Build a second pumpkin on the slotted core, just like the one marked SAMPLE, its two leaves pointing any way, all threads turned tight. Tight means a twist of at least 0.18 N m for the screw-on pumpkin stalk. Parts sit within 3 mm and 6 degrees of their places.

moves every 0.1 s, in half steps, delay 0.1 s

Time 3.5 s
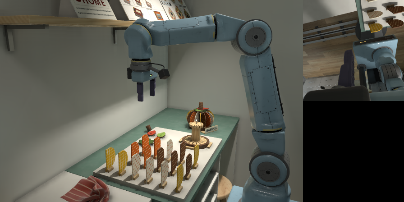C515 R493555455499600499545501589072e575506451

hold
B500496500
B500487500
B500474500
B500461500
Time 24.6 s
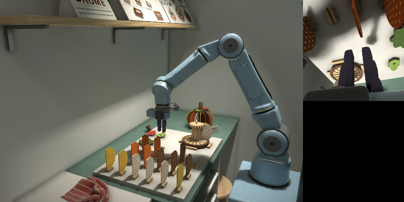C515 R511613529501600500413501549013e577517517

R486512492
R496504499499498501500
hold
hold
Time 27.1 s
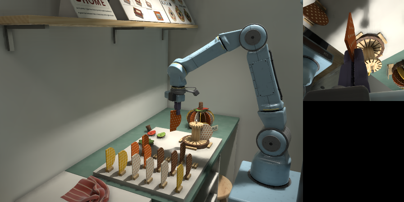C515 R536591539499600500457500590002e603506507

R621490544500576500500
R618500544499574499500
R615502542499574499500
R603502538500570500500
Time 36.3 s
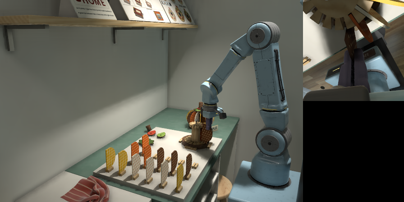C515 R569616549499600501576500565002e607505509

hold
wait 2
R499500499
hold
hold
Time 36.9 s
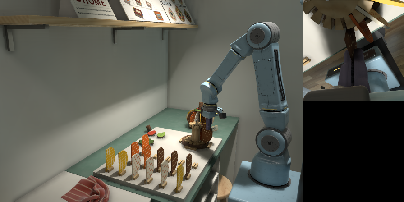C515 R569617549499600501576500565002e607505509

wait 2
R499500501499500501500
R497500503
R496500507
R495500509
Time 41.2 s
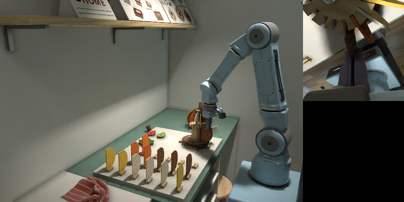C515 R568617549499600500576501565002e607506509

R494500506
R493500507
R490500510
R489502512
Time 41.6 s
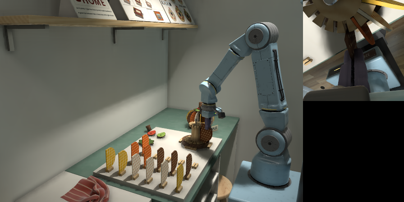C515 R568616550499600499576501565002e606506510

R500502500500500500500
hold
hold
hold
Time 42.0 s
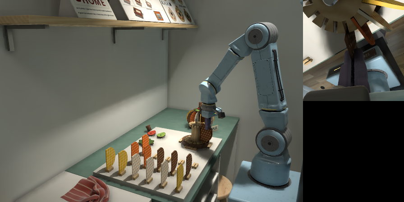C515 R568617550499600499576501565002e606506510

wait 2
R500500500
R501500499
hold
R501498499
hold
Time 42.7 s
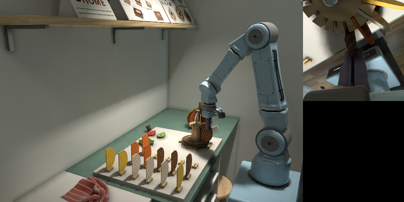C515 R568617550499600499576501565002e606506510

hold
hold
hold
R501500499501500501500
R503502500
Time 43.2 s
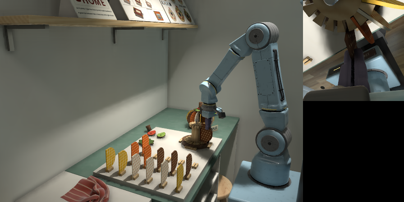C515 R568616549499600499576501565002e607506509

R500502503501500501500
R494500506
R493500507
R493500507
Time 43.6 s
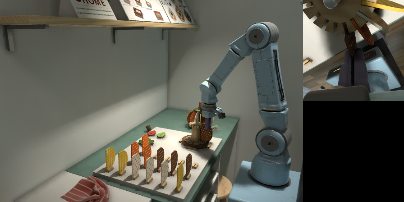C515 R568617550498600500576501565002e606506510

R495500509
R495500509
R494502506
R496504504
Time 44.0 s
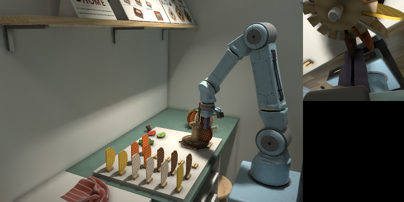C515 R566617552498600500576501565002e605506511

R499508501
R499510501
R500510500
R500510500
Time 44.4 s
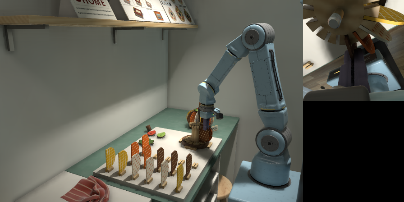C515 R566619552498600500576501565002e603507512

R500510500
R500510500501500499510
R500506500501500499503
R500502500500500500500
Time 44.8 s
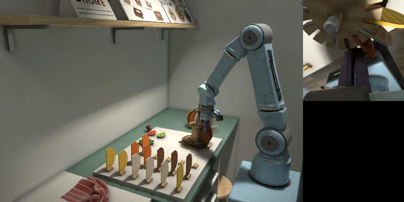C515 R566621552499600500576501565008e602507513

hold
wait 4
R499498499
R497496497
R497484497
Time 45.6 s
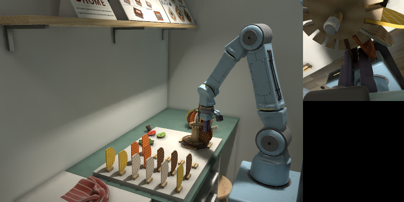C515 R566620552499600500576501565008e602507513

R500470500
R500462500
R499464496500498500500
R493476485500490500500
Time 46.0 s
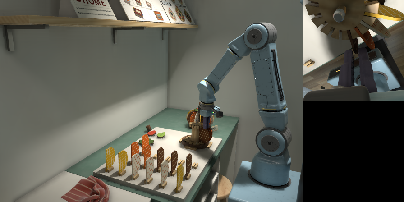C515 R566614552499600500576501565008e607505509

R487492468500478500500
R475500442500460500500
R465500421500446500500
R457500403500436500500
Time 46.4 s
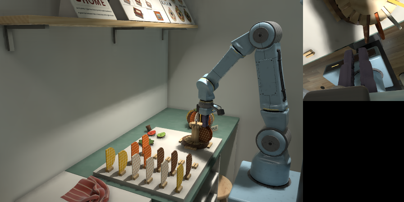C515 R562612542498600500560501580008e609505504

R453500391500430500505
R450500385500428500500
R450500385500426500500
R448502386499426499500
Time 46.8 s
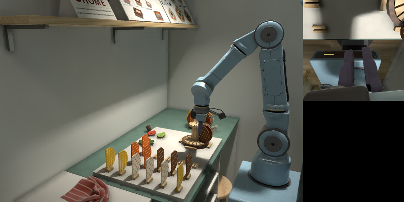C515 R552612518499600500511500599013e608504500

R450500385500428500500
R448500386500430500500
R450500385500430500500
R448502386499428499500
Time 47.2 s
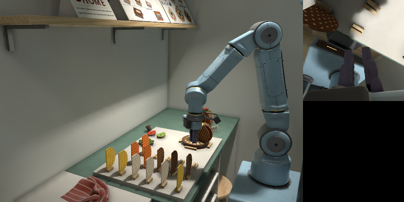C515 R541612493499600500458499591013e600506497

R450500391499430499500
R456502405500436500500
R463504417500444500500
R475510442500462500500
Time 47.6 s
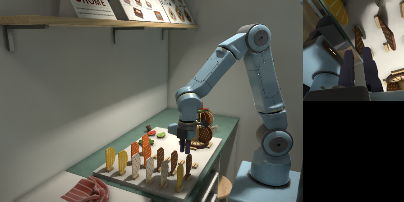C515 R532612471500600500419500559013e589509494

R484514468499476501500
R494512486
R497504497500498500500
hold
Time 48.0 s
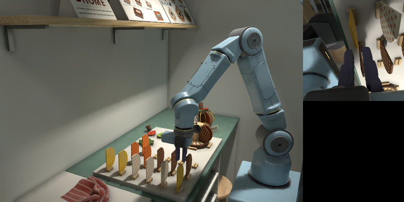C515 R529614464500600500411500545013e585511493

hold
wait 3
R501500501
hold
hold
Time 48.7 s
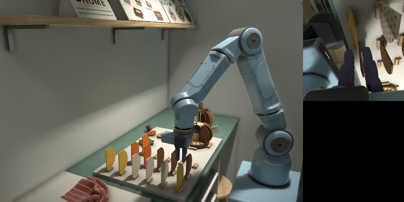C515 R529614464500600500411500546013e585511493

hold
R500508500
R500518500
R501530499499500499500
R501536499
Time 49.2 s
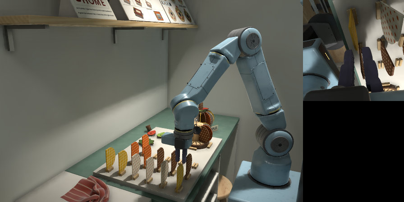C515 R529617464500600500411500546013e582512493

R499530501
R494516503500500500487
R496506501
hold
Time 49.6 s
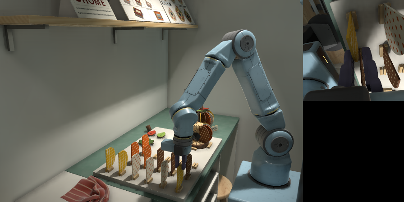C515 R529622464501600500411501546006e579513493

hold
R500498500
R500486500
R500466500
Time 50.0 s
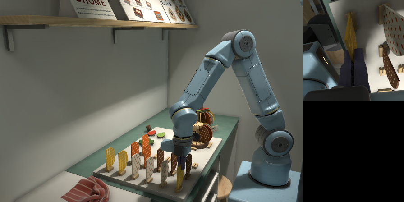C515 R529622465501600500411501546002e580513493

R501436501500502500500
R503410508500508500500
R512394525500524500500
R522396546500542500500
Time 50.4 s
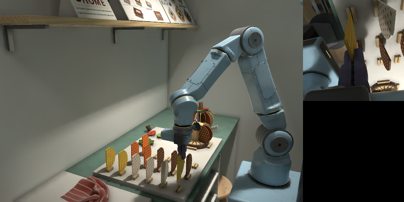C515 R529606466500600500413500550002e593508494

R532418573500564500500
R540446594500582500500
R547474607500592500500
R553492615500596500500
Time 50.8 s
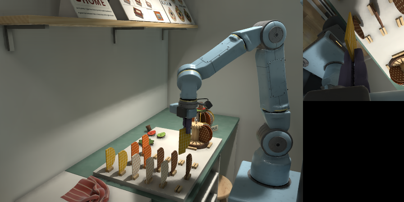C515 R536590483499600499449500586002e612504494

R552500616500596500500
R553506618499598499500
R555518619500598497500
R553536618501596499500
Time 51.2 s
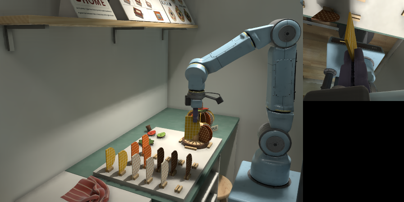C515 R547591508499600499519502598002e620503495

R552562619501596499500
R549584616501594499500
R543592608501586499500
R536584590503574500500
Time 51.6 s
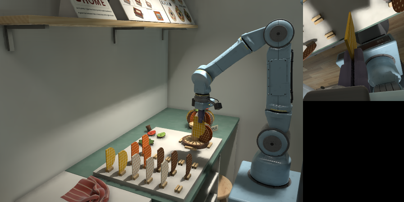C515 R558605533499600499578501562002e612504502

R524560562503554500500
R516540541500534500500
R509520520500516500500
hold
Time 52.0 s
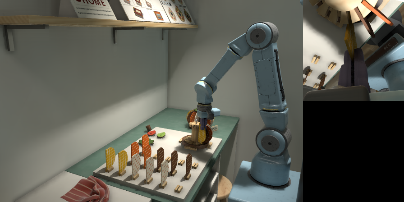C515 R562616546499600500595501532002e605506509

hold
hold
hold
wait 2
R499500504
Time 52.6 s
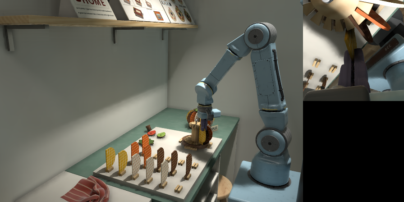C515 R562617546499600500595501531002e605506509

R497500509
R496502510
R495502511
R500500500
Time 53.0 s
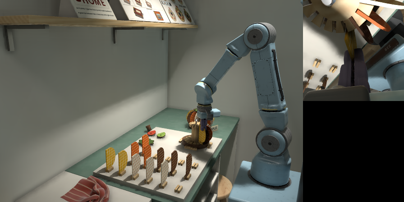C515 R562616547499600500595501531002e604506510

hold
hold
hold
hold
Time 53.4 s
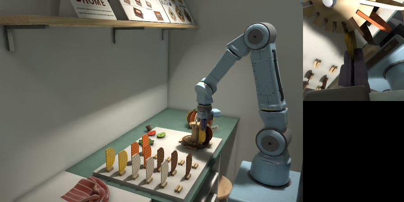C515 R562617546499600500595501531002e605506510

R500500500
R499502501
R497502506
R499500510
R497500511
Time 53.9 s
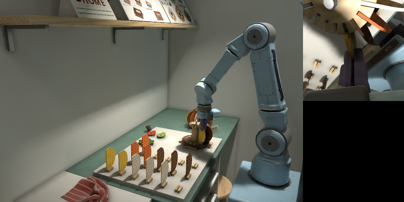C515 R562617547499600500595501531002e604506510

R497500511
R497502509
R499504504
R499508501
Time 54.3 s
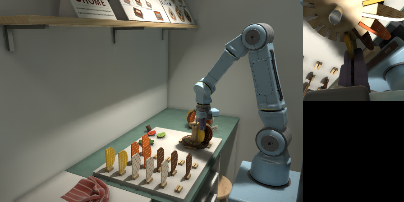C515 R561617549499600500595501531002e603507511

R499510501
R500510500
R500510500
R500510500
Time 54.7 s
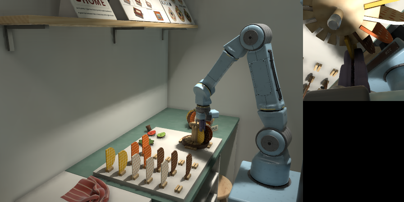C515 R561619549499600500595501531002e601507513

R500508500500500500510
R501506499500500500503
R501502499
hold
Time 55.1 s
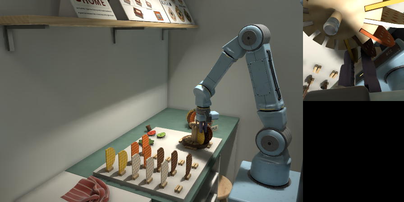C515 R561621549499600500595501531015e601507513

hold
hold
hold
hold
